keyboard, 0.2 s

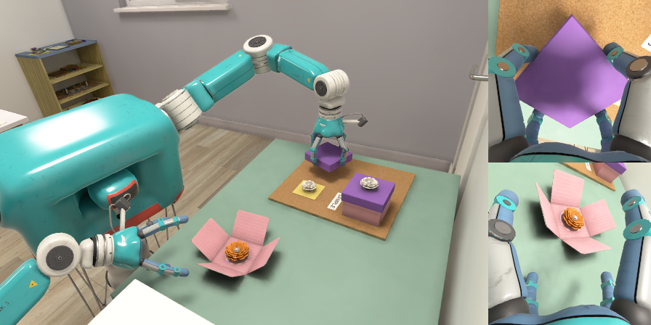R -199 501 499, 81 41 42, 39 16 -91, 126, tips 0 -72 123, 73 0 123, 0 72 123, -73 0 123. L 199 517 838, 0 100 0, 57 0 -82, 93, tips 0 54 124, 51 0 123, 0 -52 123, -52 0 123. Base. Camera 589, -5 53 85, 100 10 0

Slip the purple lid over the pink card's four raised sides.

R> w1 i3 e2 L> a5 r19 s7 q1 x15
